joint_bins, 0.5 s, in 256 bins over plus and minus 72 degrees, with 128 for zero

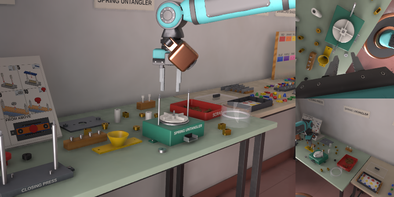R joints -23 -10 111 0 79 -104, 509 191 188, 0 -1 -100, -80 -60 0, 38. Camera -207 982 396, 70 -68 -23, -69 -72 2

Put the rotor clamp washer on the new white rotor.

118 131 142 129 111 149 89
